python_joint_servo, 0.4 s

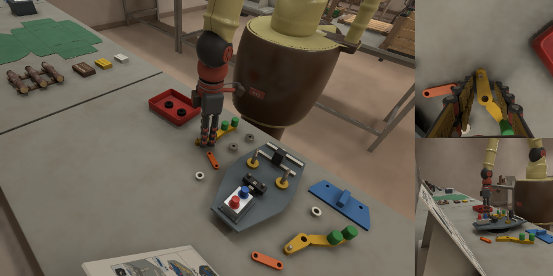R joints 3 21 48 97 1 14 35, 478 -22 28, -1 0 -100, -63 -78 0, 38. Torso joints 273. Base. Camera 888 255 504, -60 -39 -70, -61 79 8
arm.servo_j([0.052, 0.361, 0.831, 1.700, 0.011, 0.251, 0.618])
arm.gripper.move(0.038)
torso.move(0.273)
base.move(0.000, 0.000, 0.000)

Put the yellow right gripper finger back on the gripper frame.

arm.servo_j([0.051, 0.360, 0.838, 1.702, 0.013, 0.233, 0.616])
